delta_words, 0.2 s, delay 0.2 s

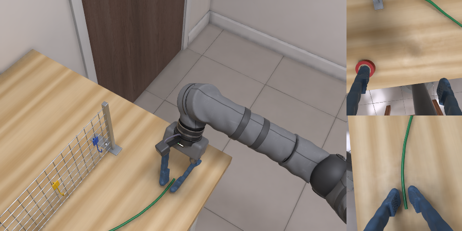R 24 874 419, -23 91 -35, -83 0 56, 15. L -206 726 71, 0 100 0, 77 0 64, 124. Camera 891, 3 81 59, 100 -4 0

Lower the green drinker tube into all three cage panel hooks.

R up 1 tipaway 0 close 15 L right 0
